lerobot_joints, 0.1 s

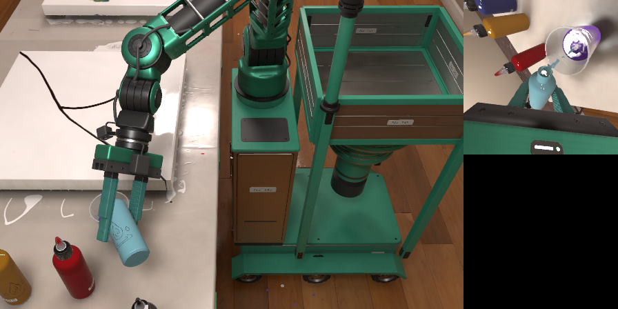R joints 85 -32 124 102 -43 -1 -56, 577 639 119, 15 77 -62, -65 -40 -65, 49. Camera 363 1104 856, -1 -68 -74, -100 0 1
{"j1.pos": 84.9, "j2.pos": -31.7, "j3.pos": 123.9, "j4.pos": 101.9, "j5.pos": -42.7, "j6.pos": -1.4, "j7.pos": -56.0, "grip.pos": 39}

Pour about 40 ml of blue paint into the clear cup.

{"j1.pos": 84.9, "j2.pos": -31.7, "j3.pos": 123.9, "j4.pos": 101.9, "j5.pos": -42.7, "j6.pos": -1.4, "j7.pos": -56.0, "grip.pos": 30}
